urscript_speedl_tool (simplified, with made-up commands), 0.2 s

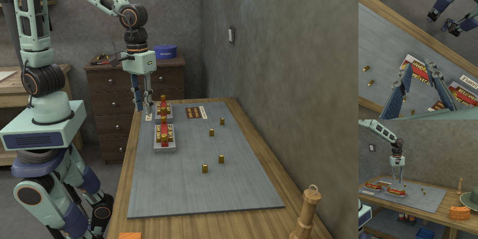R -129 341 804, 1 100 0, -78 1 63, 33. Base. Camera 517, -1 44 90, 100 3 0

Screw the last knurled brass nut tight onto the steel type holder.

speedl(in_tool([0.009, 0.021, -0.046, -0.01, -0.02, -0.29]), a=5)
rq_move(195)
set_base([0.000, 0.000, 0.00])
